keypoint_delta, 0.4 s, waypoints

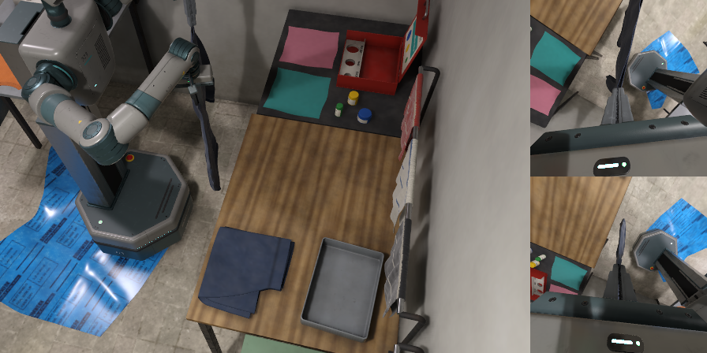R -249 1223 1096, 1 98 18, -100 3 -8, 3. L -292 1170 1427, -5 100 -6, -86 -7 -50, 2. Base. Camera 2436, -2 84 54, 100 2 0

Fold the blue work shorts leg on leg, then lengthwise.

R502460514502505468493504466 L496502500509503516505500502 B500500500
